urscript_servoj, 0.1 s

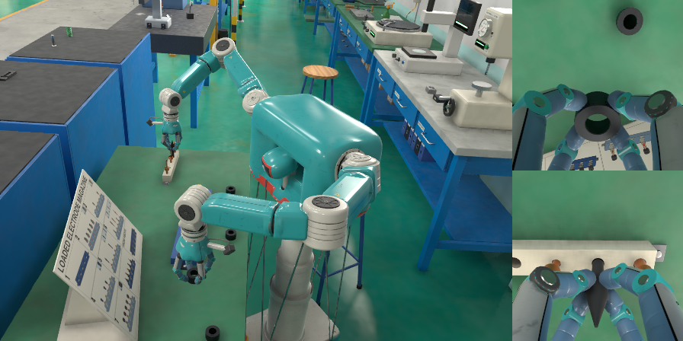R joints 49 116 -77 116 -78 57 -5, 277 -555 76, 0 1 -100, -97 -26 0, 10, tips 0 -12 121, 11 0 121, 0 12 122, -12 0 121. L joints 89 56 -82 89 -80 84 141, 513 239 154, 0 -1 -100, 0 100 -1, 29, tips 0 21 123, 21 0 122, 0 -22 123, -21 0 123. Torso joints 459. Base. Camera 820 982 936, -46 -73 -51, -87 50 7
servoj([0.8594, 2.0248, -1.3518, 2.0300, -1.3595, 0.9891, -0.0872]) # right
rq_move(235) # right
set_thumb([0.000, -0.012, 0.121]) # right
set_index([0.011, 0.000, 0.121]) # right
set_middle([0.000, 0.012, 0.122]) # right
set_ring([-0.012, 0.000, 0.121]) # right
servoj([1.5594, 0.9815, -1.4229, 1.5541, -1.4004, 1.4609, 2.4525]) # left
rq_move(196) # left
set_thumb([0.000, 0.021, 0.123]) # left
set_index([0.021, 0.000, 0.122]) # left
set_middle([0.000, -0.022, 0.123]) # left
set_ring([-0.021, 0.000, 0.123]) # left
set_torso([0.459])
set_base([0.000, 0.000, 0.0000])

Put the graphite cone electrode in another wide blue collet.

servoj([1.0168, 2.0747, -1.3911, 2.0744, -1.3303, 1.0998, -0.0700]) # right
rq_move(255) # right
set_thumb([0.000, 0.008, 0.108]) # right
set_index([-0.017, 0.000, 0.100]) # right
set_middle([0.000, -0.018, 0.099]) # right
set_ring([0.017, 0.000, 0.100]) # right
servoj([1.5575, 0.9810, -1.4237, 1.5544, -1.4017, 1.4588, 2.4526]) # left
rq_move(226) # left
set_thumb([-0.001, 0.002, 0.113]) # left
set_index([-0.003, 0.000, 0.109]) # left
set_middle([-0.005, 0.005, 0.107]) # left
set_ring([0.008, -0.001, 0.106]) # left
set_torso([0.461])
set_base([0.000, 0.000, -0.0002])
